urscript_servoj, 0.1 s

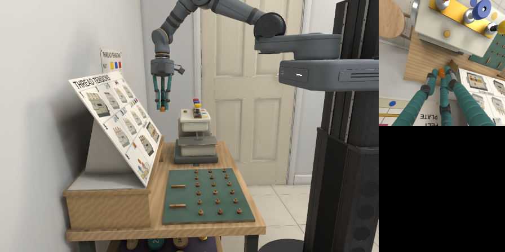R joints 38 -14 54 82 -1 56 -111, 594 -225 213, 3 18 -98, -89 45 5, 23. Torso joints 867. Base. Camera 499 831 413, -2 -96 -26, -100 3 -2
servoj([0.6628, -0.2381, 0.9376, 1.4315, -0.0187, 0.9725, -1.9444])
rq_move(209)
set_torso([0.867])
set_base([0.000, 0.000, 0.0000])

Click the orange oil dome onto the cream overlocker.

servoj([0.7312, -0.2591, 0.8228, 1.6024, -0.0195, 0.9445, -2.0620])
rq_move(228)
